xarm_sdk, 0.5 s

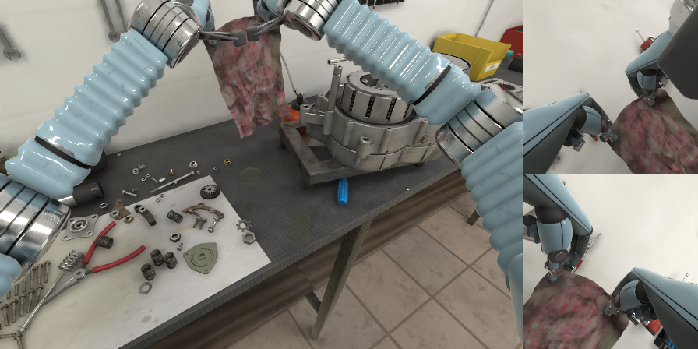R 764 -240 1211, 53 -7 -84, 85 2 53, 0, tips 17 83 125, 18 95 128, 6 70 80, -10 65 58, -22 62 51. L 748 -124 1198, 48 -27 -84, -83 17 -53, 0, tips 17 -82 125, 17 -97 129, 6 -80 106, -11 -153 122, -21 -61 53. Head -19 41. Camera 126 -27 1356, 71 -24 -66, -32 -95 0
right.set_servo_cartesian([763.9, -240.3, 1210.7, 147.8, 4.3, 88.9])
right.set_gripper_position(0)
right.move_thumb(17.4, 82.8, 125.2)
right.move_index(18.1, 94.8, 127.7)
right.move_middle(6.5, 70.4, 79.8)
right.move_ring(-10.0, 64.9, 57.7)
right.move_little(-21.8, 62.2, 51.2)
left.set_servo_cartesian([747.8, -124.5, 1198.4, -147.7, -8.4, -106.9])
left.set_gripper_position(0)
left.move_thumb(17.0, -81.9, 125.4)
left.move_index(17.5, -96.6, 128.5)
left.move_middle(5.8, -80.2, 106.3)
left.move_ring(-11.3, -153.2, 122.1)
left.move_little(-20.8, -61.0, 52.7)
head.move(-18.6, 41.3)

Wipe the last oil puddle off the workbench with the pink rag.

right.set_servo_cartesian([769.5, -239.3, 1187.5, 148.1, 2.3, 92.7])
right.move_thumb(18.0, 101.6, 116.6)
right.move_index(22.7, 70.4, 117.7)
right.move_middle(7.5, 69.4, 76.6)
right.move_ring(-10.3, 65.3, 57.5)
right.move_little(-21.1, 62.2, 51.0)
left.set_servo_cartesian([753.6, -123.4, 1186.7, -147.2, -11.5, -111.4])
left.move_thumb(19.4, -102.3, 116.4)
left.move_index(22.4, -73.0, 118.5)
left.move_middle(5.8, -73.3, 98.2)
left.move_ring(-11.2, -153.4, 122.0)
left.move_little(-20.7, -60.9, 52.7)
